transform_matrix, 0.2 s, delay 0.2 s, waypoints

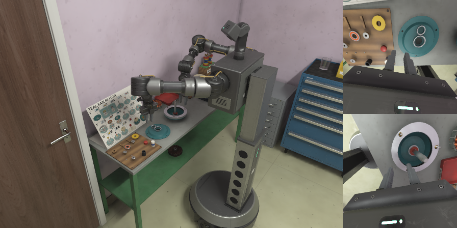R 425 5 137, 4 0 -100, 100 -6 4, 36. L 473 330 134, 0 0 -100, -30 -95 0, 23. Base. Camera -494 1378 1121, 50 -67 -55, -80 -60 0
right matrix: 0.063 0.997 0.039 0.425 0.998 -0.063 0.001 0.005 0.003 0.038 -0.999 0.137; gripper: 0.036
left matrix: 0.953 -0.304 -0.002 0.473 -0.304 -0.953 -0.004 0.330 -0.001 0.004 -1.000 0.134; gripper: 0.023
base: 0.000 0.000 0.000

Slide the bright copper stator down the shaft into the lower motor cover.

right matrix: 0.267 0.964 0.016 0.504 0.964 -0.267 -0.001 -0.032 0.004 0.016 -1.000 0.152; gripper: 0.042
left matrix: 0.953 -0.304 -0.003 0.474 -0.304 -0.953 -0.003 0.330 -0.001 0.004 -1.000 0.133
